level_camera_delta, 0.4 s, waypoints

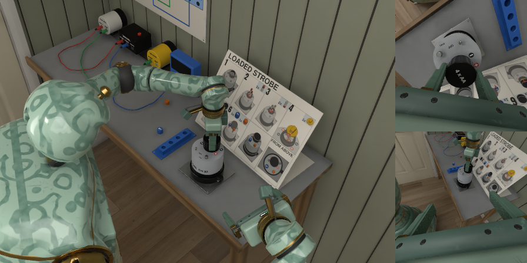R 132 860 592, -26 53 81, 86 -26 45, 110. L 59 1037 960, 1 100 -1, -4 1 100, 56. Base. Camera 1186, 1 72 69, 100 -1 0

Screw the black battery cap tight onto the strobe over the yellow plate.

R500500500 L500502501501548500489 B500500500
